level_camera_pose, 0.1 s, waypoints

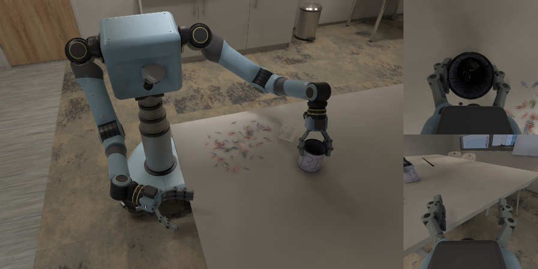R -65 809 532, 93 10 -35, -35 -1 -94, 104. L 398 815 774, 0 87 -49, -100 1 1, 80. Camera 1614, -1 67 74, 100 2 0
R484702383593510465465499406104 L599704444500587451400501501080

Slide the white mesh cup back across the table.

R484702383593509465465499406103 L599704444500587451400500501100
